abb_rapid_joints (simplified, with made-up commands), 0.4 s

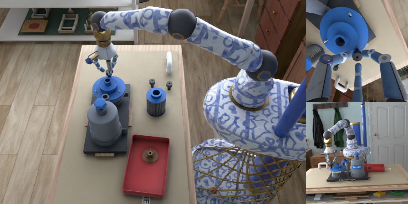R joints -12 56 -29 60 25 69 42, 664 -16 967, 1 0 -100, 56 -83 0, 31, tips 0 -24 145, 22 8 146, -18 15 145. Torso joints 581. Base. Camera 268 817 1874, 14 -60 -78, -97 -23 0
MoveAbsJ [-12.3,56.1,-28.8,60.3,25.5,68.8,42.0], v10, fine, tool0;
g_MoveTo 31.3;
Set_thumb [0.0,-23.6,145.5];
Set_index [22.1,8.5,146.4];
Set_middle [-18.3,15.0,145.5];
Set_torso [581.4];
Set_base [0.0,0.0,0.0];

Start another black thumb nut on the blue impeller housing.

MoveAbsJ [-12.5,47.6,-26.9,70.4,21.7,66.4,27.3], v150, fine, tool0;
g_MoveTo 37.9;
Set_thumb [0.0,-26.4,146.5];
Set_index [24.0,12.9,146.4];
Set_middle [-22.7,14.9,145.9];
Set_base [-0.1,0.0,0.0];
